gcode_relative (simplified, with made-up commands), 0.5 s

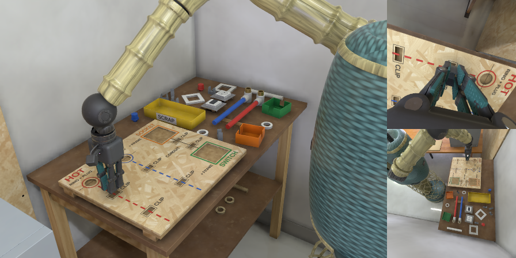R 683 232 79, 1 0 -100, 100 -3 1, 15. Base. Camera 10 809 739, 48 -72 -50, -84 -54 -3

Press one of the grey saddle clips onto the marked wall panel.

G91 G1 X-0.9 Y0.6 Z-19.4 A0.0 B0.0 C0.0 S0.3
